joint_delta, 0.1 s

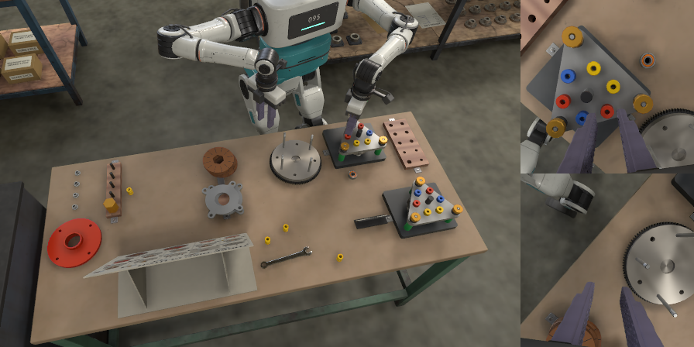R joints 138 66 -125 122 -70 89 122, 359 -300 163, 0 0 -100, 95 31 0, 37. L joints 95 0 -84 64 -89 98 -79, 507 -36 137, 0 0 -100, 59 -81 0, 29. Torso joints 301. Base. Camera 1119 -705 1157, -48 24 -84, 45 89 0

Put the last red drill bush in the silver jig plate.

R500499500500500500500500 L522516515518516523505540 B500500500
